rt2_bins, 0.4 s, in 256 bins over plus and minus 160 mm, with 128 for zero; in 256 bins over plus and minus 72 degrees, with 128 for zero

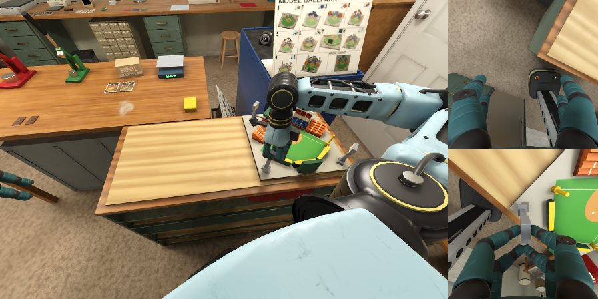R 286 -345 143, -19 -7 -98, 37 -93 0, 8, tips 19 -10 130, 19 15 130, -19 5 130, -19 -5 130. L 466 306 248, 0 0 -100, 0 -100 0, 112, tips 19 66 131, 19 -66 131, -19 -66 131, -19 66 131. Base. Head -32 53. Camera 115 -40 580, 51 -32 -80, -53 -85 0

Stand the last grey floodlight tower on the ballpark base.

0 128 127 128 128 128 128 255 128 128 128 128 128 128 128 128 128 128 128 128 128 128 128 128 128 128 0 128 128 128 128 128 128 128 128 128 128 128 128 128 128 128 128 128
